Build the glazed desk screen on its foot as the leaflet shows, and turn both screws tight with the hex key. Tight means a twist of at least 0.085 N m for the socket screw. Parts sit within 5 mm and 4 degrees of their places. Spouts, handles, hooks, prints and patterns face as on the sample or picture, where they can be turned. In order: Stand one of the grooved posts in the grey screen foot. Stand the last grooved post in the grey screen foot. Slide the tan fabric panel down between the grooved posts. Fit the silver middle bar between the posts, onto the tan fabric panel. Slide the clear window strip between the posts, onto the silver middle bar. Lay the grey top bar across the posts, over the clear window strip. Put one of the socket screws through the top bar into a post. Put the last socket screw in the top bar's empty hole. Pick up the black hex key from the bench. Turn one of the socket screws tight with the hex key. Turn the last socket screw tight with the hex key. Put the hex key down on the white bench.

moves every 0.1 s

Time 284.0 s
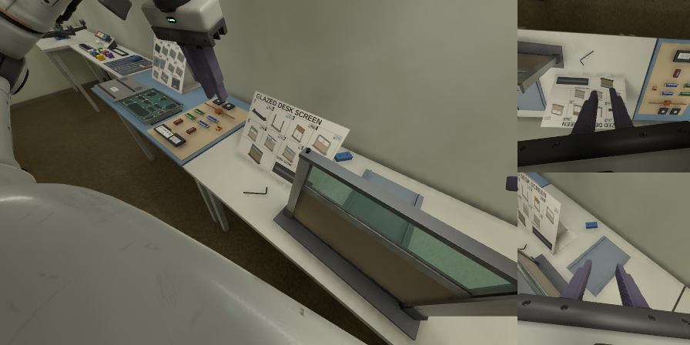C550 R613560294506575566599501490049e612494177 L475553353515596522413502549024e400522318 E528550

R501499497 L502499499
hold
hold
hold
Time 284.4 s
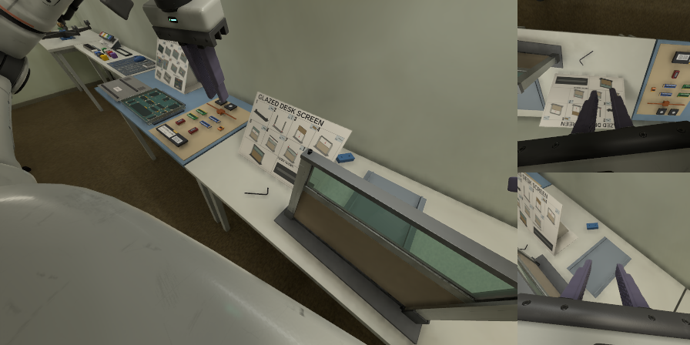C550 R613560293506575566599501490049e611495176 L476553354515596522413502549024e402522319 E528550

hold
hold
hold
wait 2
L500504500500497500505
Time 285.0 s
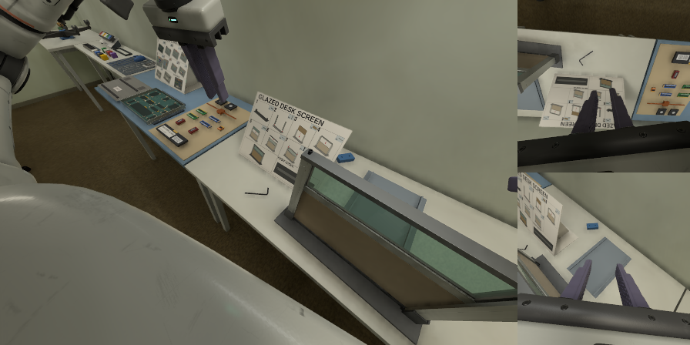C550 R613560293506575566599501490049e611495175 L476553354515596522413502549024e402522319 E528550

L500508500500494500500
L500514500500490500500
L500520500500485500500
L500523500500483500500
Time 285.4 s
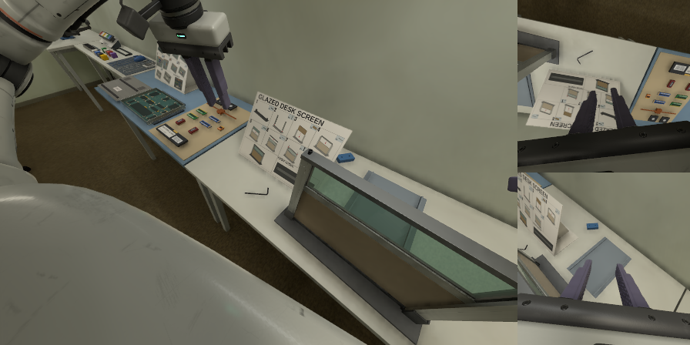C550 R613560293506575566599501490049e611495175 L476559353511596524406502535029e402523319 E528550

L500524500500482500500
L500525500500482500500
L500525500500482500500
L500524500499482500500
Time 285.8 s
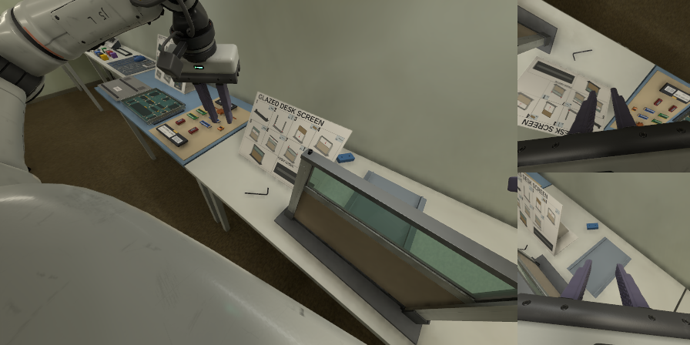C550 R613560293506575566599501490049e611495175 L476568354505596526401502511029e403526320 E528550

L501524500499482500500
L501525499500481501500
L500525499500481501500
L500524499500482500500
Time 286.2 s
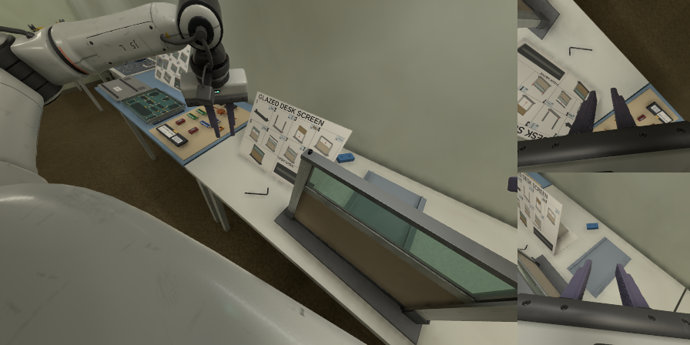C550 R613560293506575566599501490049e611495175 L476580353496597526402501482029e406529323 E528550

L500524499500482500500e506503504
L500524499500482500500
L501524499500482500500
L501525498500482500500
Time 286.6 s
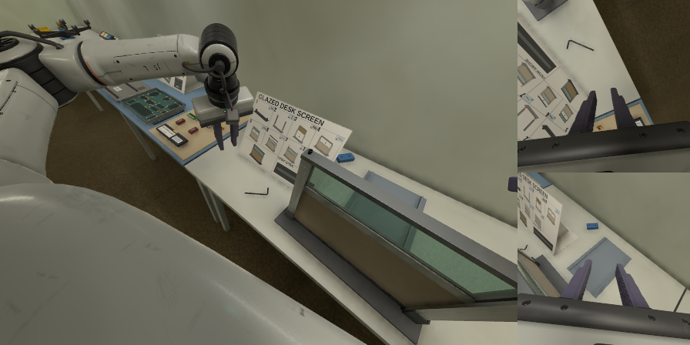C550 R613560293506575566599501490049e611495175 L476592353488597523412501452029e410531325 E528550

L501524499500482500500
L502524498500482500500
L502525498500482500500
L502525498500482500500
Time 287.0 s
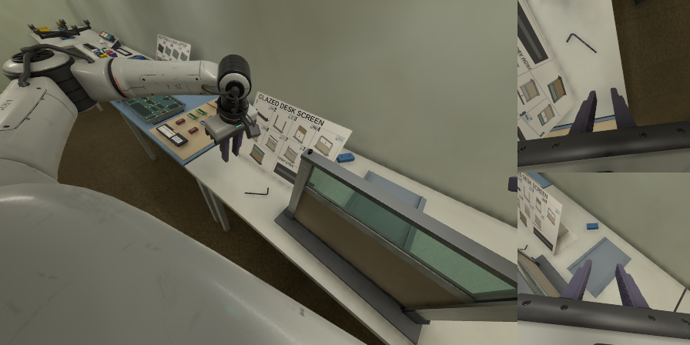C550 R613560293506575566599501490049e611495175 L477602352483597519426500432029e415535328 E528550

L504524497500481500500
L506524497500481500500
L507524496500482500500
L510524495500482500500
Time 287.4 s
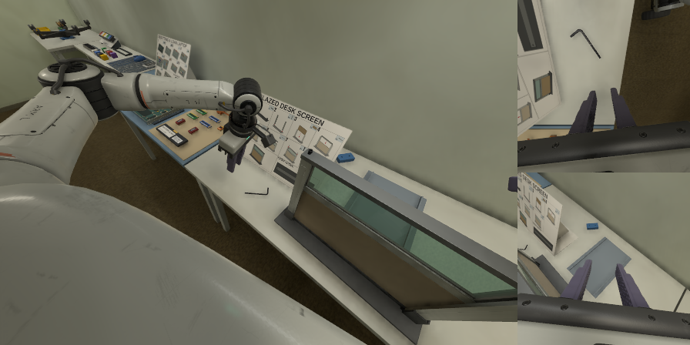C550 R613560293506575566599501490049e611495175 L479613351478597513449500414029e421540330 E528550

L514525494500482500500
L519525492500482500500
L522524491501483500500
L521525492501485500500e525511503
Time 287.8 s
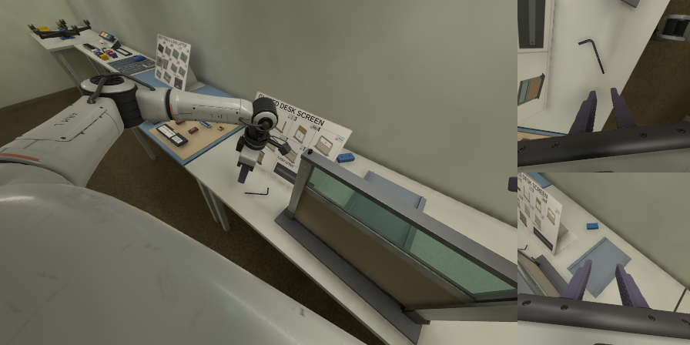C550 R613560293506575566599501490049e611495175 L487625347474596505478500402029e432546332 E528550

L517528493500487500500
L509530496500492499500
L502529498500497499500
L498522500
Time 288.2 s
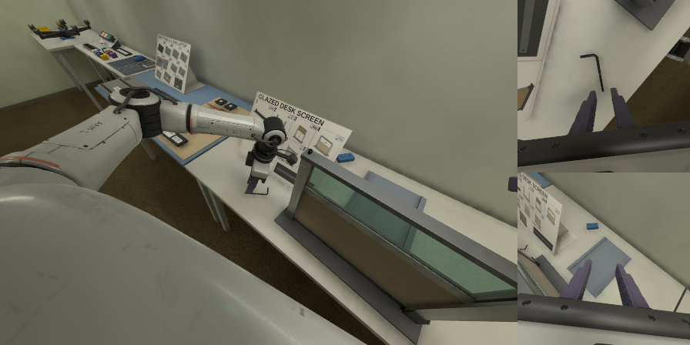C550 R613560293506575566599501490049e611495175 L491636345473596502491499400029e438552332 E528550

L498514500
L499507500
L499502500
hold
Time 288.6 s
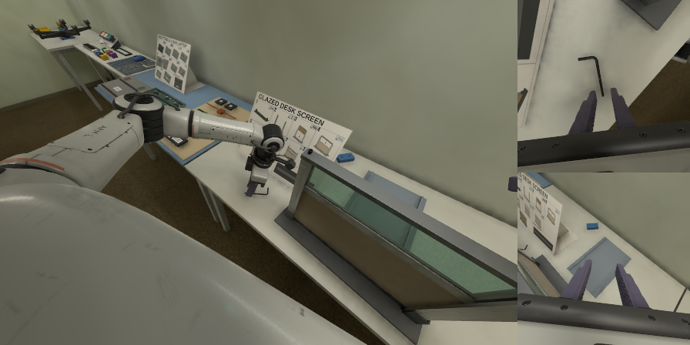C550 R613560293506575566599501490049e611495175 L491642345474597502491500400029e438554332 E528550

hold
L501503501
L501506502
L501510502
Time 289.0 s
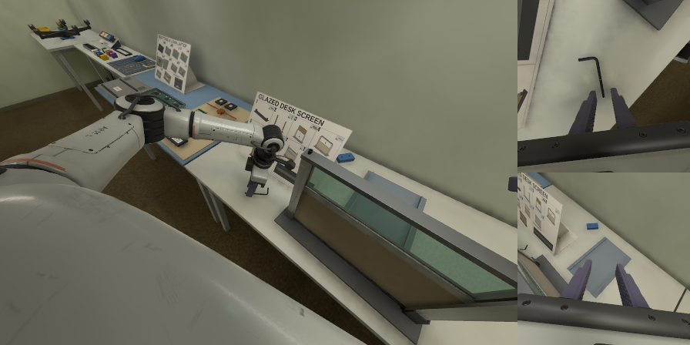C550 R613560293506575566599501490049e611495175 L491643346474597502491500400029e439554331 E528550

L501511502501500499500
L500509501
L499505500
hold
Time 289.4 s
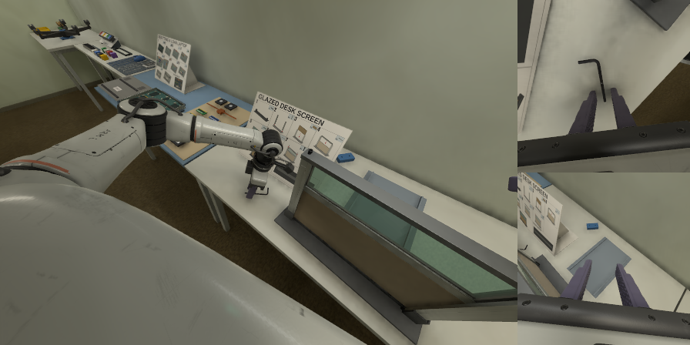C550 R613560293506575566599501490049e611495175 L491647346475597503491500400029e439556331 E528550

hold
L500500500500500500470
hold
hold
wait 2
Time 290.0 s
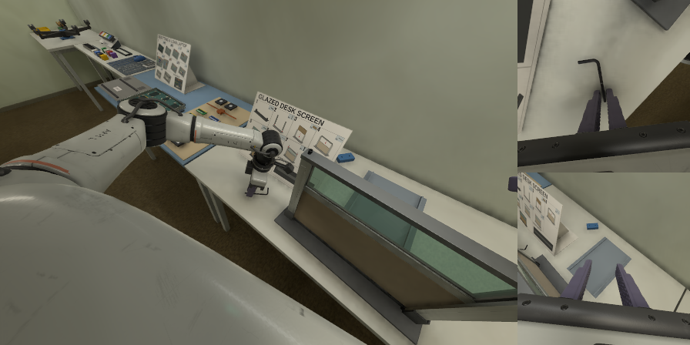C550 R613560293506575566599501490049e611495175 L491647346475597503491500400005e439556331 E528550

hold
hold
hold
R498494500500498499478 L500495500
R496486499500495497500 L500488500
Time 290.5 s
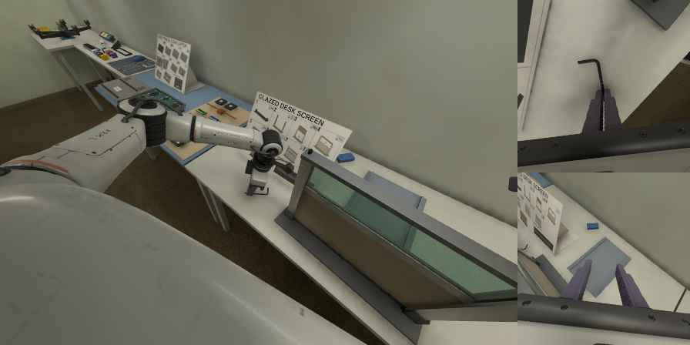C550 R613559293506575566600500491049e611495175 L491646346475597503491500400004e439556331 E528550

R494474498500491495500 L500479500
R491466498500487494500 L500471501
R489464497500485493500 L502467500
R489467497500484493500 L505466501499500500500
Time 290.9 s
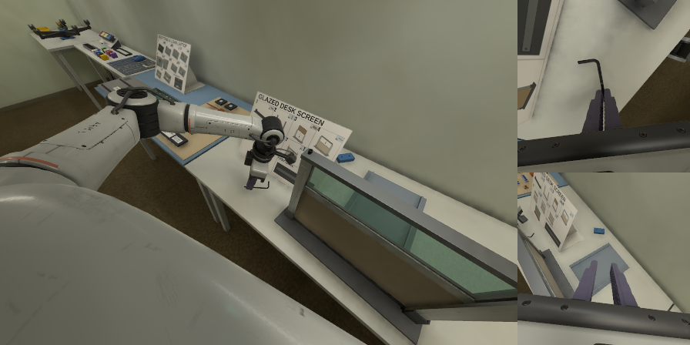C550 R609545292501575567599491509027e612497172 L492634346475597503491501400004e437550332 E528550

R489472497500483492500 L513466503498502498500
R488477497500483492500 L522468504496504495500
R489483498501484492500 L533470504495506493500
R489488498501484492500 L541470504494508490500
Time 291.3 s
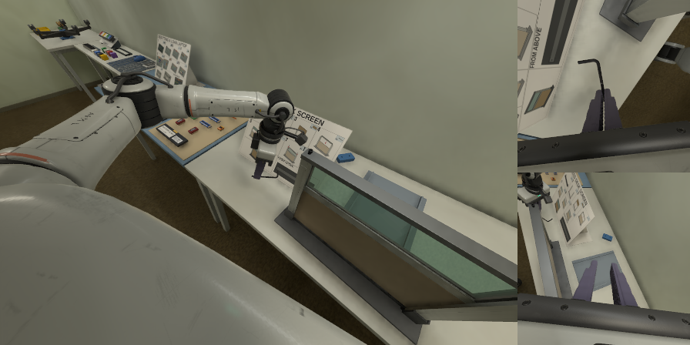C550 R605535291494575566593480531027e612498173 L499622347480598500487497401004e440545333 E528550

R489490497500484493500 L545470502493509489500
R489492496500484493500 L545469499493510488500
R489495497500484492500 L544468494493510487500
R489496497500484492500 L543467491492510487500
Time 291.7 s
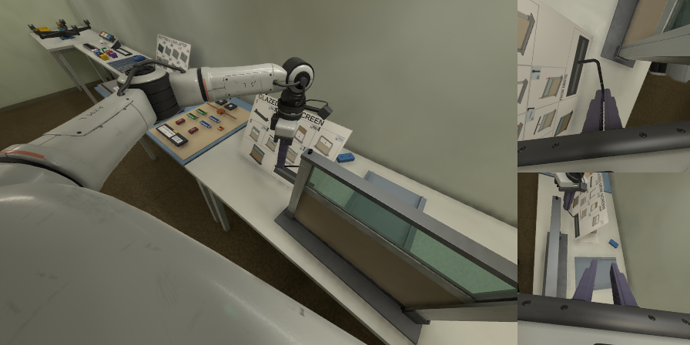C550 R599531290486576564578468555027e613499174 L521606347499599489470489405004e449541333 E528550

R489496496500484492500 L541467488492510488500
R489496496500484492500 L540467484492510488500
R489497496500484492500 L538466480492510487500
R489498496500484493500 L536466477492510487500
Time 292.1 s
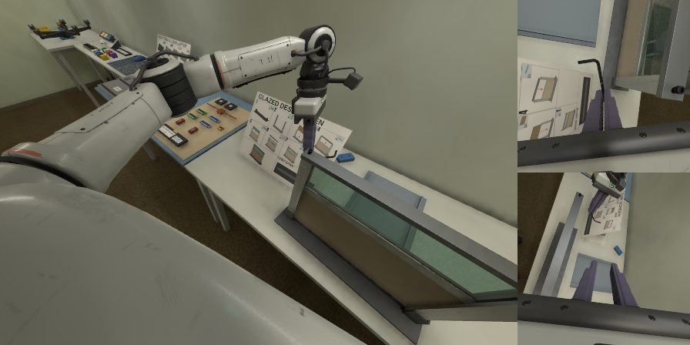C550 R594529288481578560557459571027e614498176 L539591340514596476453485413004e459538332 E528550

R489497497501483493500 L533466473493510487500
R489498496500483492500 L532466470493510488500
R489498496500484492500 L529466467492510488500
R490498496500484492500 L527466465492510488500
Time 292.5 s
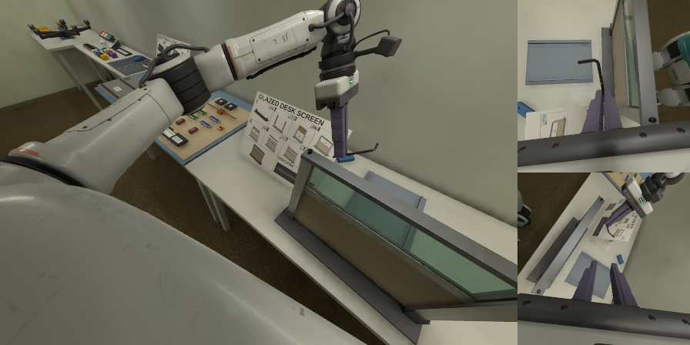C550 R589528286476580554532454583027e614497178 L553576327527588462437486424004e466536331 E528550

R490498496500484492500 L524467463492510488500
R489498496501484493500 L522468460492509489500
R490498496501484493500 L520469458493509489500
R490498496500484492500 L518469457493509489500
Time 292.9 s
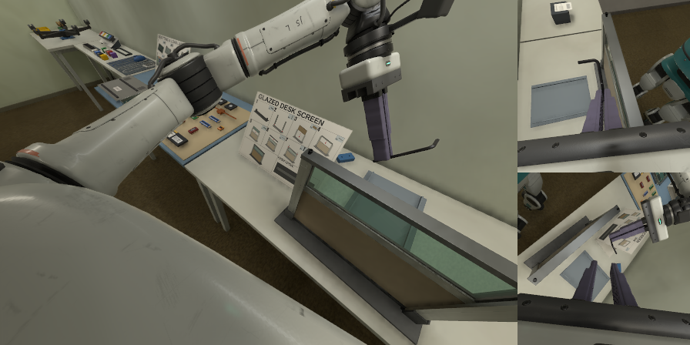C550 R585528284473583550508451587027e614495181 L562563311534579449426490434004e471536329 E528550

R490498496500484492500 L515471458493508490500
R490499496500484492500 L511475462494507491500
R490499495500484492500 L507483471495505493500
R490498496500484493500 L504489481497503496500
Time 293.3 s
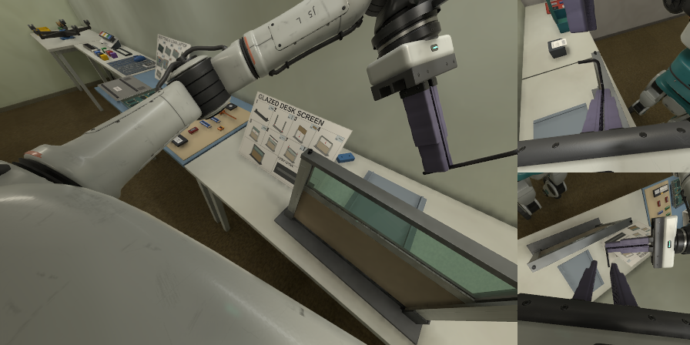C550 R581527283472586543480451585027e612492184 L568551294538569439417496444004e475537327 E528550

R491498496500485493500 L502495491498502498500
R492499497500487493500
R494499498500490495500
R496499498500493497500
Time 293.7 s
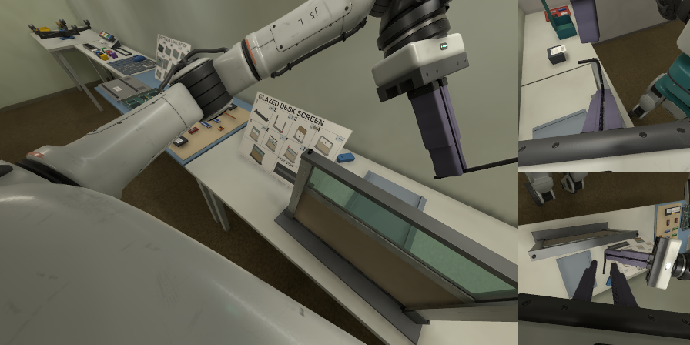C550 R577526281473589536456455578027e611490187 L569549290538567436416496446004e476537327 E528550

hold
hold
R500500500500500500500 L500500500
hold
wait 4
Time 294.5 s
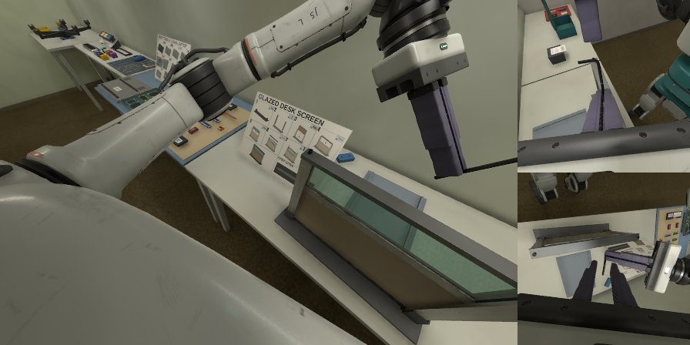C550 R576526281473590536453456576027e611490188 L569549290538567436416496446004e475537327 E528550

R499503501
R497506503
R496511505
R495515507501501501500
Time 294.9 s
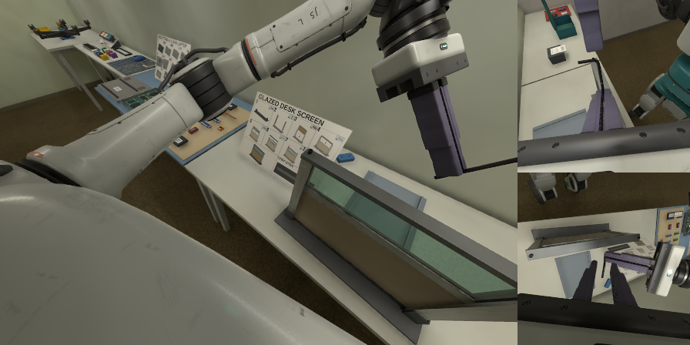C550 R575529282473590536453456576027e611490188 L569549290538567436416496446004e475537327 E528550

R494518508
R494518507
R494515506
R496512505
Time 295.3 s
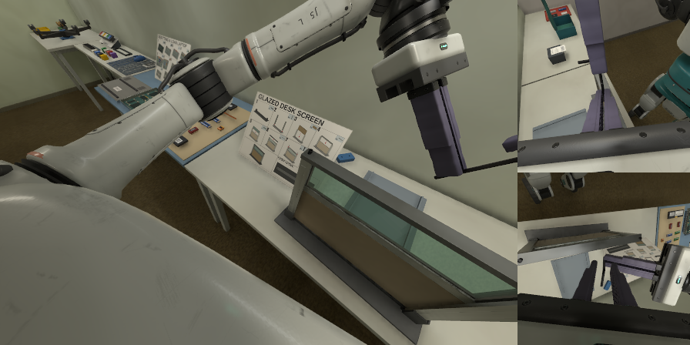C550 R573536285473589536454455576027e612490190 L569549290538567436416496446004e475537327 E528550

R498508504
R499504502
R499502501
hold
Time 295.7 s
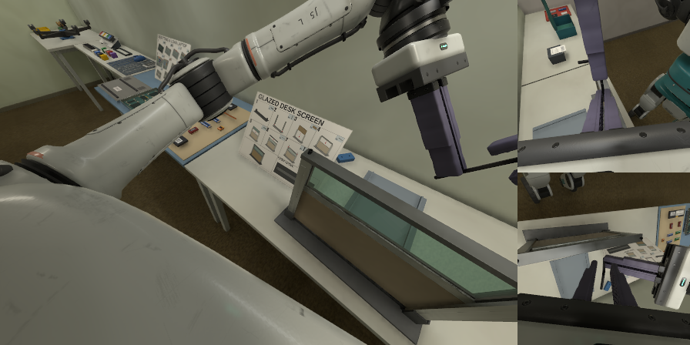C550 R572539286473589537454455576027e612490191 L569549290538567436416496446004e475537327 E528550

hold
R500500500500500500473
hold
hold
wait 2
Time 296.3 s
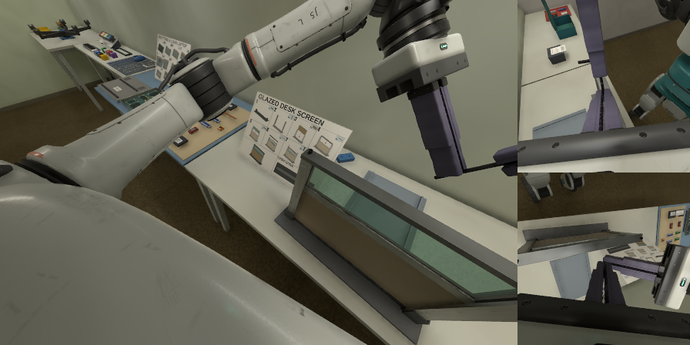C550 R572539286473589537454454576004e612490191 L569549290538567436416496446004e475537327 E528550

hold
L500500500501500500523
hold
hold
